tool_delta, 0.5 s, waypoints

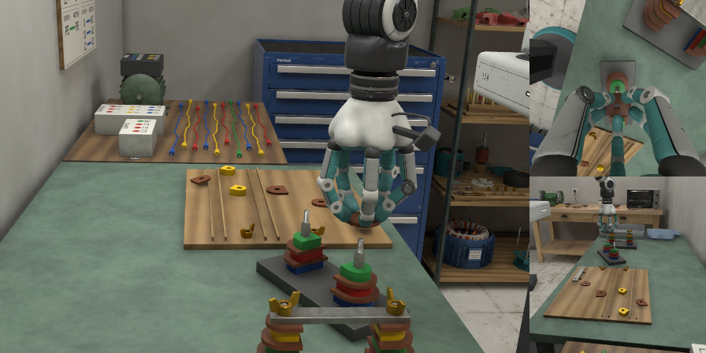R 142 293 787, 1 100 0, -93 2 37, 30, tips 0 -21 145, 21 -7 146, 16 20 146, -14 18 146, -26 -10 146. Base. Camera 451, 1 31 95, 100 -4 0

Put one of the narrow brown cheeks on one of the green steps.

R500500533500500500485t500507496i489504494m490489493r507491494l514505493 B500500500
